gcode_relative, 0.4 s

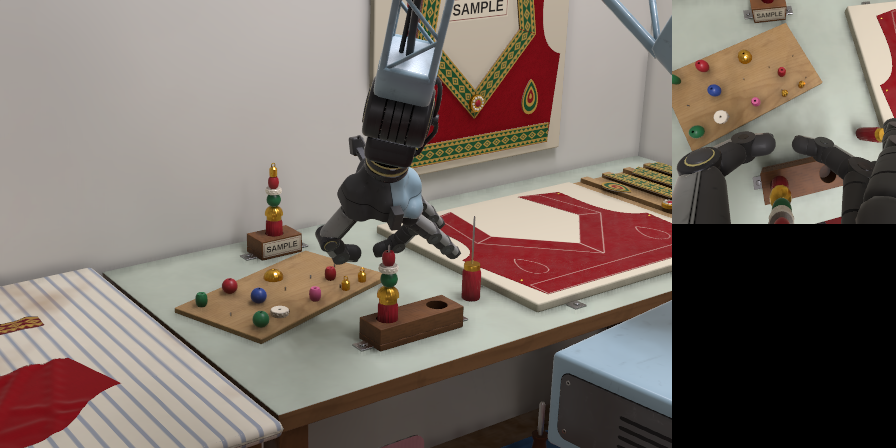R 819 -166 101, 42 -19 -89, -36 -93 4, 19, tips 0 -22 158, 30 124 157, 0 20 160, -30 124 157. Camera -307 873 696, 71 -62 -34, -66 -76 0

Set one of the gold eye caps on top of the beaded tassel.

G91 G1 X48.8 Y-19.8 Z-37.5 A3.7 B9.3 C-5.6 S18.7
